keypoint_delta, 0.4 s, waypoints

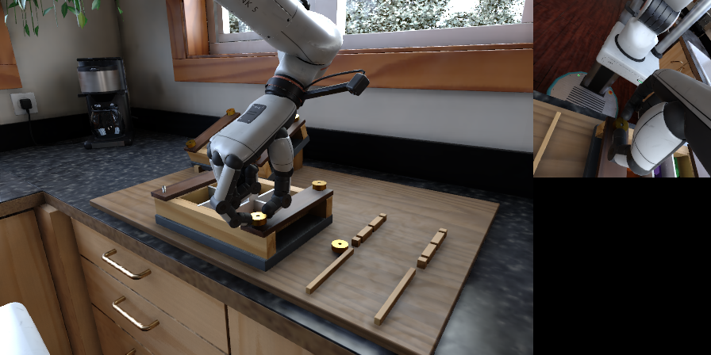R -23 246 500, 1 100 -1, -80 0 -60, 8, tips 25 46 154, 25 88 156, 9 63 89, -14 59 80, -31 60 73. Base. Camera 334, -1 33 94, 100 3 0

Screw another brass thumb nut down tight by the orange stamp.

R503501499498500487496500514t500499500i500501500m500499500r500499500l500500501 B500500500
